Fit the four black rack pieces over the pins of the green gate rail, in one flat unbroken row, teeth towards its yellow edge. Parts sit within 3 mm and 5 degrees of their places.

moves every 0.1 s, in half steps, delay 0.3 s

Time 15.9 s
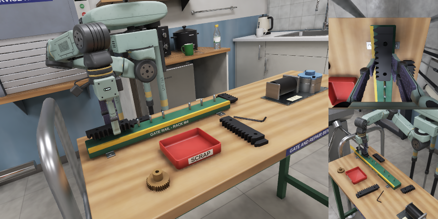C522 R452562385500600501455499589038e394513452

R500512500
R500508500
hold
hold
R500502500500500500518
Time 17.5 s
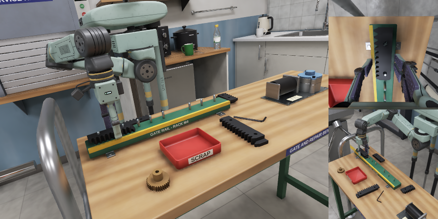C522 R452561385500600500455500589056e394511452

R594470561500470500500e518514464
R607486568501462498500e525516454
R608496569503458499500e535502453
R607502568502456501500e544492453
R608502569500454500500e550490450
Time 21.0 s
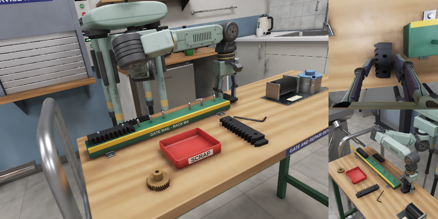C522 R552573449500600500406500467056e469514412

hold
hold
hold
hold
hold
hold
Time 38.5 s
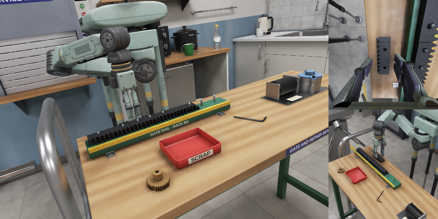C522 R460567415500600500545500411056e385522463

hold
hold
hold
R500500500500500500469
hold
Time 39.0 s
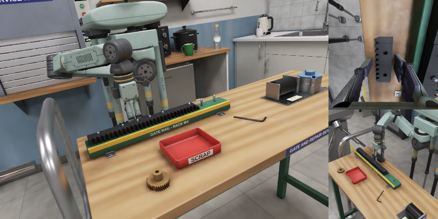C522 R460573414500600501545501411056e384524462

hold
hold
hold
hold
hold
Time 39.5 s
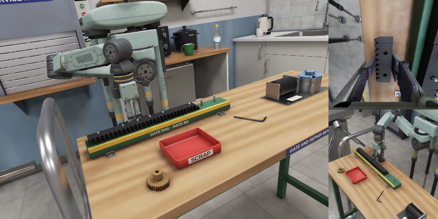C522 R460573414500600501545501411038e384524462

hold
R500488500
R500470500
R502442501
R504414500
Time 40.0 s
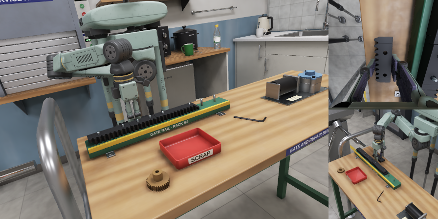C522 R460572414500600501545500411038e384524463

R517404502500512500500
R537418504500534500500
R555442508500558500500e537438479
R566468509500572500500e537464461
R566484509500578500500e534486450
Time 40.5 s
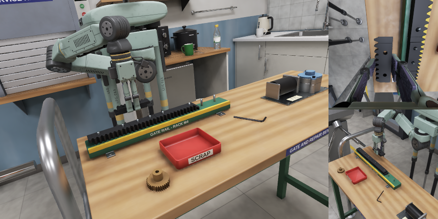C522 R463553415500600500535500406038e389512461

R566494509500580500500e533494448
R561500509500580500500e532500449
R559502509500582500500e532504449
R555500508498582499500e534494459
R555498508498584499500e536484467
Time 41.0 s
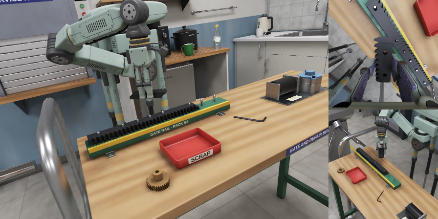C522 R480548417499600500468500405038e399506449

R555500508500584500500e536486467
R552500508501584498500e539498462
R553500507501584498500e540502460
R553498507498582499500e543504460
R555500508500582500500e545502459
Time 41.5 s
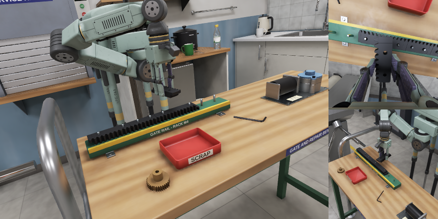C522 R495548419500600500412500453038e409504439

R554500509500582500500e547498464
R555500508500582500500e548496467
R560500508498584499500e554502464
R563502510498582499500e560506462
R565506511500582500500e562504466
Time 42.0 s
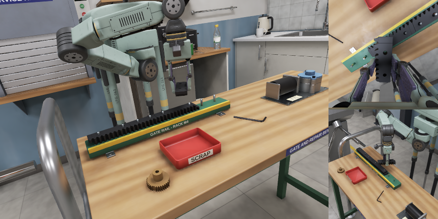C522 R509548421500600500403500524038e421504429

R565510511500574500500e561498472
R561516509498566499500e554486484
R548524508498552499500
R528530504501534498500e523500492
R511526501501518498500e509524484
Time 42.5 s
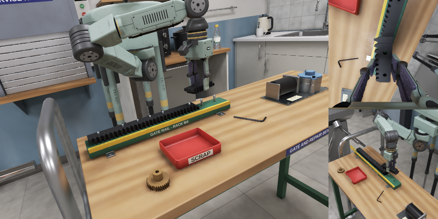C522 R526550424499600500440500580038e437503422

R503518499e502532483
R500508500e501522489
R500502500
hold
hold
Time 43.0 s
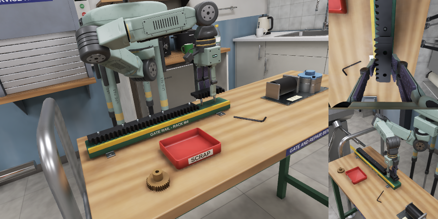C522 R530556424500600500455500589038e440507419

R500502500
R500506500
R500508500498500499500
R500510500
R500510500
R500512500
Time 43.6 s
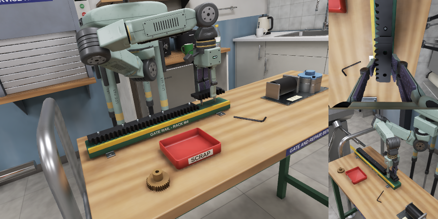C522 R530557424500600500454500589038e440507418

R502512501
R502512501
R500510500
R500510500
R500510500
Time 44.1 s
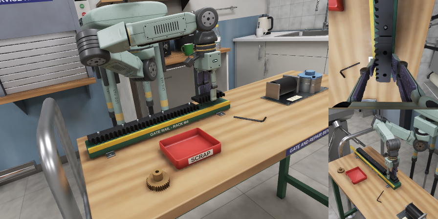C522 R530561424500600499455501589038e440508418

R500512500
R498512499
R498512499
R498508499
R500504500
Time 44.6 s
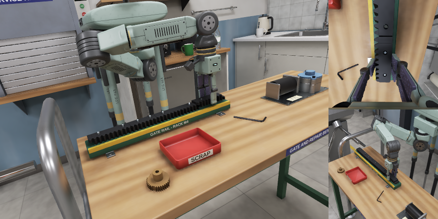C522 R530564424500600499454501589038e440509418

hold
hold
R500502500500500500518
hold
hold
hold
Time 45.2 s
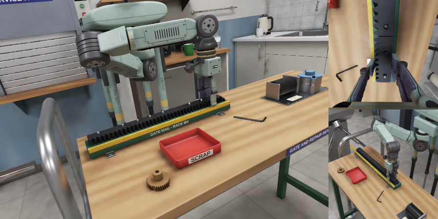C522 R529565424500600499454501589038e439510417

hold
hold
R500490500
R500472500
R500448500
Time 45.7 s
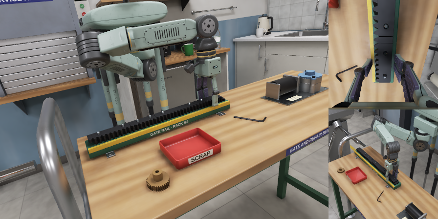C522 R529565424500600499454501589056e439510417

R500422500e506474510
R500410500
R500414500
R500436500
R502460501
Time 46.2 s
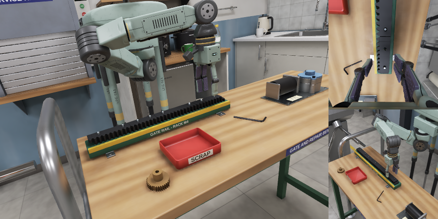C522 R529549424501600499454501589056e440504420

R502480501
R500494500
hold
hold
hold
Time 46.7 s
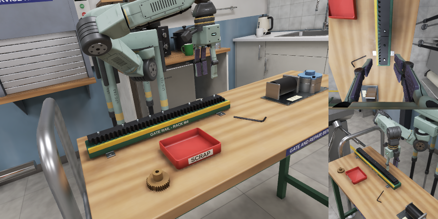C522 R530540424500600499454501589056e442500422

hold
hold
hold
hold
hold
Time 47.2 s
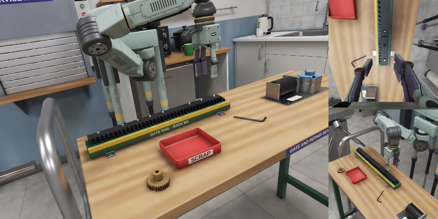C522 R529540424500600499454501589056e442500422

hold
hold
hold
hold
hold
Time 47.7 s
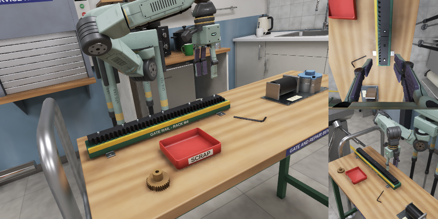C522 R529540424500600499454501589056e442500422

done
